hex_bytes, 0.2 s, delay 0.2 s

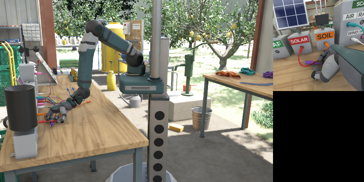R -421 481 1159, -6 66 -75, -100 0 8, 11, tips 17 28 107, 18 65 107, 7 43 74. Base. Camera 482, 0 25 97, 100 -1 0

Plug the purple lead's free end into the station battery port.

800800800800800800D8580080080080080080080480A7F4800800800
